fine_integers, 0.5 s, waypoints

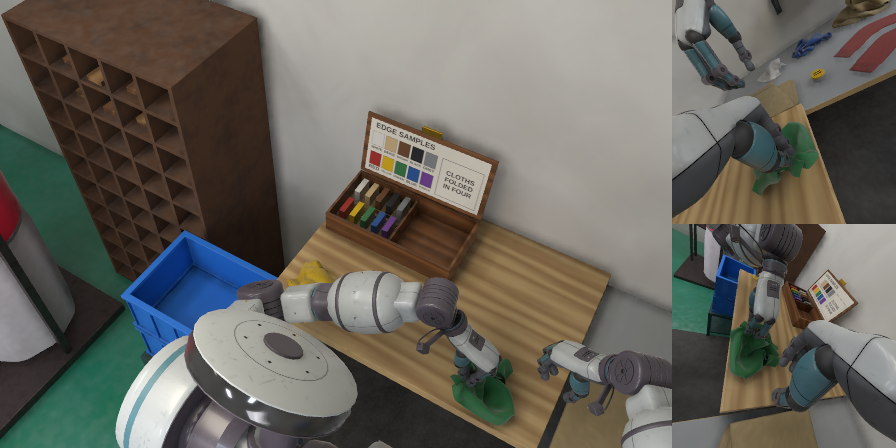R 587 -370 198, 1 1 -100, 48 88 1, 42, tips 21 27 154, 30 90 155, 6 89 154. L 555 -190 101, 0 1 -100, -16 99 1, 0, tips 19 -47 154, 31 -61 155, 6 -63 154. Base. Camera -220 -305 1524, 54 34 -77, 52 -85 -1
58709,-36975,19787,7699,30382,130,4166,2110,2728,15350,3027,8961,15484,558,8907,15431,55525,-19015,10071,2593,-31300,-211,0,1919,-4737,15419,3096,-6133,15454,605,-6318,15413,0,0,0

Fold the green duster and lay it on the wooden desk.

58654,-36961,19733,7701,30385,124,4171,2133,2716,15352,3024,8968,15481,563,8883,15427,58531,-15948,17865,4078,-31138,-173,0,2572,-8400,13840,2789,-3907,14458,668,-5420,14921,11,23,1
